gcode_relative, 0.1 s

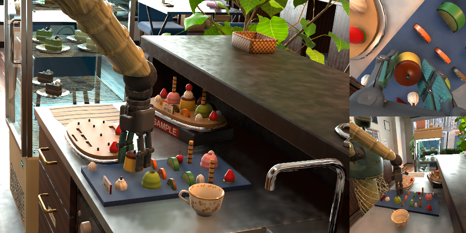R 683 -262 52, 0 0 -100, 64 -76 0, 50. Base. Camera 466 -1687 657, 21 93 -31, 98 -19 8

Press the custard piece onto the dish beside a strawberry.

G91 G1 X-2.0 Y7.8 Z13.2 A0.0 B0.0 C0.0 S39.4
